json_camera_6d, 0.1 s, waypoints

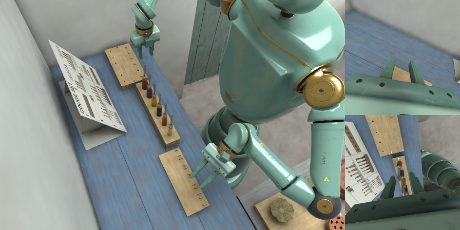R -113 -259 1091, -5 52 85, 90 -36 27, 38. L 89 219 872, -64 74 20, -65 -67 36, 36. Base. Camera 1814, 6 -52 -85
{"right": {"position": [-0.113, -0.259, 1.091], "rotation": [-0.443, -0.774, 0.453, 0.895, -0.355, 0.268], "gripper": 0.038}, "left": {"position": [0.089, 0.219, 0.872], "rotation": [-0.398, -0.096, -0.912, -0.652, -0.670, 0.355], "gripper": 0.036}, "base": [0.000, 0.000, 0.000]}

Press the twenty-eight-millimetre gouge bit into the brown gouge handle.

{"right": {"position": [-0.101, -0.298, 1.089], "rotation": [-0.443, -0.774, 0.453, 0.896, -0.357, 0.265], "gripper": 0.042}, "left": {"position": [0.089, 0.217, 0.872], "rotation": [-0.398, -0.097, -0.912, -0.652, -0.669, 0.356], "gripper": 0.036}, "base": [-0.001, 0.000, 0.000]}
